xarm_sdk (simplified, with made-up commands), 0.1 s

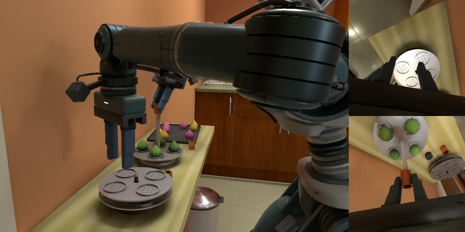R 448 1 1040, 28 41 -87, -83 56 0, 23. L 408 358 1004, 2 0 -100, 82 -57 2, 46. Base. Camera 188 800 1188, 24 -95 -21, -97 -25 1
right.set_servo_cartesian([447.7, 1.2, 1039.8, -179.8, 29.9, -124.2])
right.set_gripper_position(174)
left.set_servo_cartesian([408.0, 357.9, 1003.6, 179.1, -0.4, 55.2])
left.set_gripper_position(357)
base.move(0.0, 0.0, 0.0)

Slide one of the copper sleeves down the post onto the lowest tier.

right.set_servo_cartesian([447.7, 1.2, 1015.8, -179.7, 29.9, -124.1])
right.set_gripper_position(144)
left.set_servo_cartesian([408.0, 357.8, 1003.9, 179.1, -0.4, 55.1])
